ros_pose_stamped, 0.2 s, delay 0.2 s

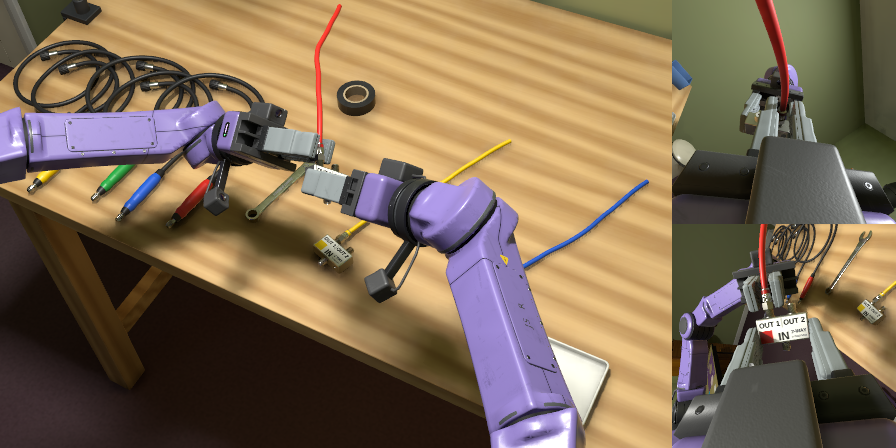R 575 46 1053, 4 91 -41, 61 -35 -71, 54. L 599 92 1072, 6 -91 40, -59 29 75, 17. Camera 91 -438 1865, 43 44 -79, 63 -77 -8
right_pose: {position: {x: 0.5749, y: 0.0463, z: 1.0533}, orientation: {x: -0.799, y: -0.261, z: -0.191, w: 0.507}}
right_gripper: {position: 0.0539}
left_pose: {position: {x: 0.5992, y: 0.0922, z: 1.0720}, orientation: {x: 0.528, y: -0.144, z: 0.277, w: 0.790}}
left_gripper: {position: 0.0166}

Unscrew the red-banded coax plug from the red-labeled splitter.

right_pose: {position: {x: 0.5747, y: 0.0464, z: 1.0535}, orientation: {x: -0.799, y: -0.261, z: -0.191, w: 0.507}}
right_gripper: {position: 0.0442}
left_pose: {position: {x: 0.5999, y: 0.0919, z: 1.0708}, orientation: {x: 0.533, y: -0.140, z: 0.275, w: 0.788}}
left_gripper: {position: 0.0076}
